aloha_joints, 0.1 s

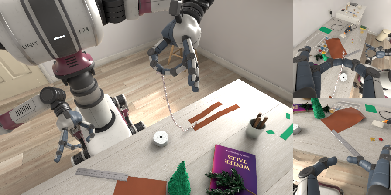R joints 13 37 106 141 -35 84 -33, 363 -86 819, 81 14 -57, 26 -96 13, 22, tips 0 -20 129, 23 101 131, 0 19 131, -23 101 131. L joints 86 73 115 119 -64 -54 65, 512 187 1119, 32 -75 -58, -92 -39 0, 0, tips 0 11 130, 23 -84 142, 0 -6 132, -23 -84 142. Torso joints 200. Camera 790 14 1351, -67 29 -69, 49 87 -11
[1.497, 1.277, 2.009, 2.082, -1.117, -0.939, 1.129, 0.00, 0.000, 0.011, 0.130, 0.023, -0.084, 0.142, 0.000, -0.006, 0.132, -0.023, -0.084, 0.142, 0.220, 0.654, 1.855, 2.467, -0.605, 1.473, -0.571, 0.17, 0.000, -0.020, 0.129, 0.023, 0.101, 0.131, 0.000, 0.019, 0.131, -0.023, 0.101, 0.131, 0.200]

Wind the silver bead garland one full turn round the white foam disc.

[1.522, 1.233, 1.984, 2.107, -1.175, -0.914, 1.208, 0.00, 0.000, 0.005, 0.127, 0.023, -0.083, 0.142, 0.000, 0.002, 0.128, -0.023, -0.084, 0.142, 0.220, 0.654, 1.855, 2.467, -0.605, 1.473, -0.571, 0.17, 0.000, -0.020, 0.129, 0.023, 0.103, 0.128, 0.000, 0.019, 0.131, -0.023, 0.103, 0.128, 0.200]
